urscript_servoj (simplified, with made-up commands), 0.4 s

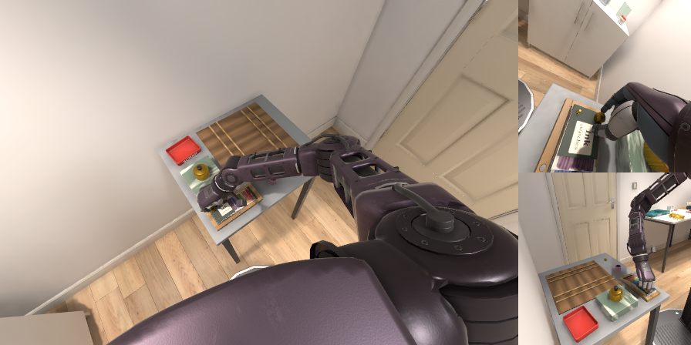R joints 48 27 -91 83 75 -35 -36, 401 22 825, 0 -1 -100, 7 100 -1, 13, tips 13 21 105, 13 57 106, 6 37 62, -9 35 54, -18 33 50. Torso joints 804. Base. Head -22 61. Camera 113 -26 1507, 46 -18 -87, -37 -93 0
servoj([0.8367, 0.4640, -1.5888, 1.4492, 1.3138, -0.6144, -0.6364])
rq_move(213)
set_thumb([0.013, 0.021, 0.105])
set_index([0.013, 0.057, 0.106])
set_middle([0.006, 0.037, 0.062])
set_ring([-0.009, 0.035, 0.054])
set_little([-0.018, 0.033, 0.050])
set_torso([0.804])
set_base([0.000, 0.000, 0.0000])
set_head([-0.3781, 1.0564])

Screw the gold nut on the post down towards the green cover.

servoj([0.9081, 0.2675, -1.5640, 1.0873, 1.7674, -1.0697, -1.6299])
rq_move(214)
set_index([0.013, 0.056, 0.106])
set_ring([-0.009, 0.034, 0.055])
set_little([-0.017, 0.033, 0.050])
set_base([0.000, 0.000, 0.0001])
